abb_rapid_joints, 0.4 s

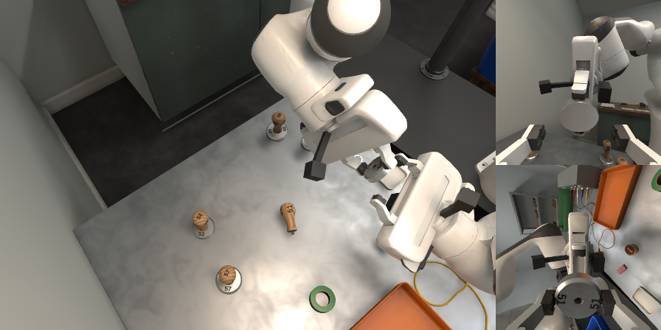R joints -1 6 43 125 88 41 -31, 477 106 275, -4 90 -44, 4 -44 -90, 50. L joints -4 8 5 153 112 109 23, 470 143 256, 20 -88 44, -98 -20 5, 76. Camera 823 162 796, -33 -34 -88, -71 70 0
T_ROB_R: MoveAbsJ [-0.9,5.9,42.7,124.5,88.3,41.5,-31.5], vmax, fine, tool0;
T_ROB_R: g_MoveTo 50.3;
T_ROB_L: MoveAbsJ [-3.8,8.1,5.0,152.5,111.6,109.2,22.8], vmax, fine, tool0;
T_ROB_L: g_MoveTo 76.3;

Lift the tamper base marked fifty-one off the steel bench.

T_ROB_R: MoveAbsJ [1.8,10.4,43.9,122.2,89.4,36.8,-33.2], vmax, fine, tool0;
T_ROB_R: g_MoveTo 40.0;
